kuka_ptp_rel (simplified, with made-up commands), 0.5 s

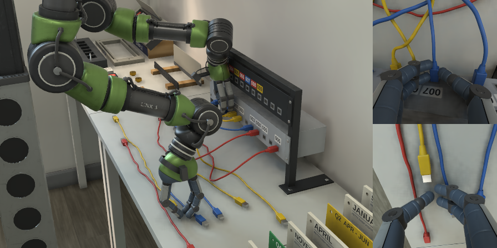R joints 4 -20 87 -7 -104 -1, 226 -258 818, 4 -10 -99, 100 0 4, 1, tips 0 -9 145, 12 8 146, -12 9 146. L joints -24 7 76 -31 -88 -68, 493 81 900, 9 -18 -98, 11 98 -17, 9, tips 0 13 144, 12 -12 146, -12 -14 147. Torso joints 834. Base. Camera -114 -1194 1527, 32 84 -43, 93 -37 -3

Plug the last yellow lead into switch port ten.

R: PTP_REL {A1 -0.16, A2 -0.65, A3 0.61, A4 0.10, A5 0.03, A6 0.16}
R: GRIP(23.5)
R: SET_thumb({thumb_x 0.0, thumb_y -4.3, thumb_z 0.4})
R: SET_index({index_x 0.0, index_y 2.7, index_z -1.0})
R: SET_middle({middle_x 0.0, middle_y 2.3, middle_z 0.0})
L: PTP_REL {A1 -1.31, A2 -4.83, A3 10.53, A4 1.15, A5 -9.60, A6 4.41}
L: GRIP(19.0)
L: SET_thumb({thumb_x 0.0, thumb_y 4.0, thumb_z 0.8})
L: SET_index({index_x 0.0, index_y -3.1, index_z 1.0})
L: SET_middle({middle_x 0.0, middle_y -3.1, middle_z 1.0})
